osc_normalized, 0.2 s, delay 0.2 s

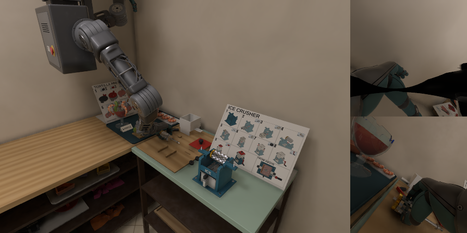R 404 -200 896, 44 5 -90, 89 9 44, 40, tips 15 19 124, 21 73 125, 4 73 125, -12 73 122. L 532 393 1635, 0 0 -100, -100 0 0, 96, tips 15 12 123, 21 -106 124, 4 -106 125, -13 -107 122. Base. Camera -263 -1113 1551, 57 70 -42, 77 -63 0

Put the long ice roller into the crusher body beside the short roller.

[-0.001, 0.000, 0.017, 0.000, 0.000, 0.000, 0.51, 0.000, 0.000, 0.000, 0.000, 0.000, 0.000, 0.000, 0.000, 0.000, 0.000, 0.000, 0.000, 0.000, 0.000, 0.000, 0.000, 0.000, 0.000, -1.00, 0.000, 0.000, 0.000, 0.000, 0.000, 0.000, 0.000, 0.000, 0.000, 0.000, 0.000, 0.000, 0.000, 0.000, 0.000]
